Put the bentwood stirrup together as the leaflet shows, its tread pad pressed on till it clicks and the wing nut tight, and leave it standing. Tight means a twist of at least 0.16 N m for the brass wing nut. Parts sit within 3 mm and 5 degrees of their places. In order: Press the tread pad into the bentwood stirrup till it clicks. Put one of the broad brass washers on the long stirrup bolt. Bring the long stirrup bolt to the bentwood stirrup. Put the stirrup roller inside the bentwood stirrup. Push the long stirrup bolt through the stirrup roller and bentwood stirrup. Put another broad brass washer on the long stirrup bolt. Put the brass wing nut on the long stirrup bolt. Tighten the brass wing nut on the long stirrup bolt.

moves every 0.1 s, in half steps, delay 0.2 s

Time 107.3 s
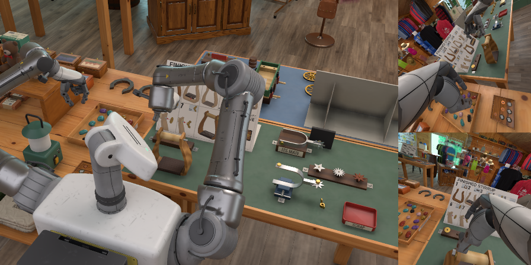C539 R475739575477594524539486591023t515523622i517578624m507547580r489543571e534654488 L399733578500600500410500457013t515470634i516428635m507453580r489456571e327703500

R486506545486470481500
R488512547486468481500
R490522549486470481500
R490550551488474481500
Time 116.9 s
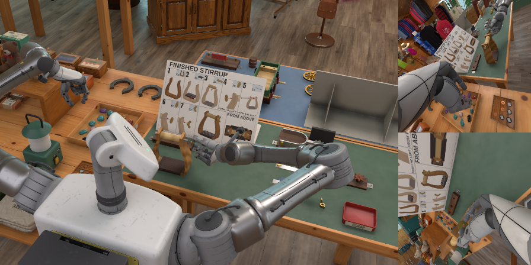C539 R506758554417496556514595527010t517532623i518569624m507548568r488547560e597699463 L399733578500600500410500457013t515470634i516428635m507453580r489456571e327703500

Rt500511496
R498498496t500511496
Rt500511496
Rt500511496
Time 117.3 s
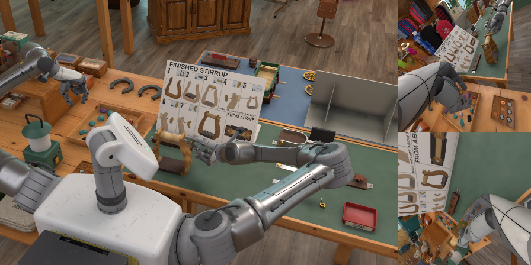C539 R505758554417496556514595527010t517532623i518569624m507548568r488547560e597698463 L399733578500600500410500457013t515470634i516428635m507453580r489456571e327703500

Rt499511496
Rt499511497
Rt499511497
R498498496496500502500t499511496
R496498498488500505500t499511496
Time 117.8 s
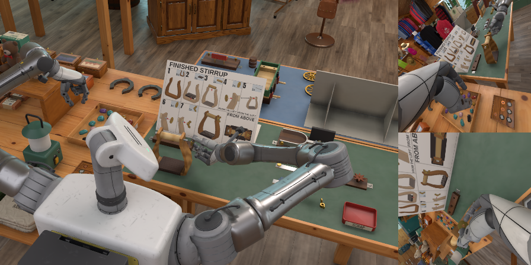C539 R505758554417496556514595527010t517532623i518569624m507548568r488547560e597698463 L399733578500600500410500457013t515470634i516428635m507453580r489456571e327703500

R496496500477498506500t499511496
R496496500471496508500t499511496
R496496500471494510500t499511496
R494496499473494510500t499511496
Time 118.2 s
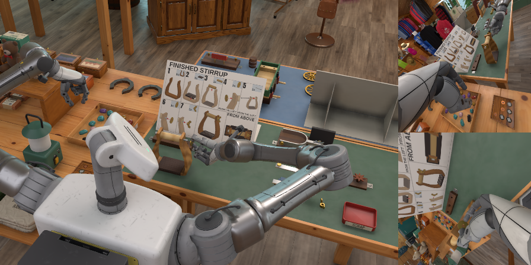C539 R504758554417500556511598516010t517532623i518569624m507548568r488547560e597703463 L399733578500600500410500457013t515470634i516428635m507453580r489456571e327703500

R494496501479496506500t499511496
R490496501488498503500t499511496
R490496501t499511496
Rt499511496
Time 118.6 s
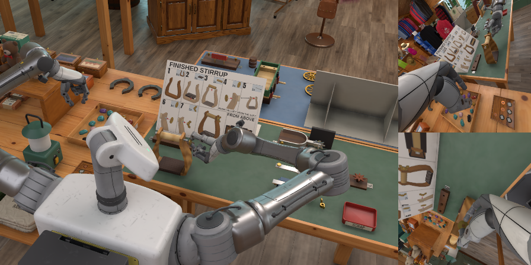C539 R503758554415505553505600499010t517532623i518569624m507548568r488547560e597706464 L399733578500600500410500457013t515470634i516428635m507453580r489456571e327703500

Rt499511496
Rt499511496
Rt499511497
Rt499511497
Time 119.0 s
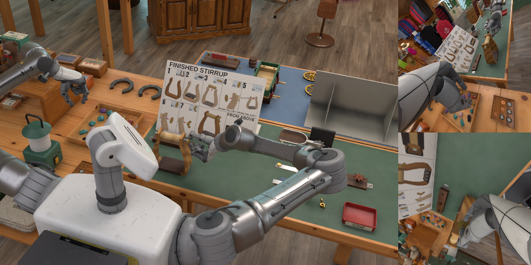C539 R502757555415505552505600498010t517532623i518569624m507548568r488547560e596706465 L399733578500600500410500457013t515470634i516428635m507453580r489456571e327703500

Rt499511496
Rt499511496
R496498498t499511496
R494498499500498502500t499511496
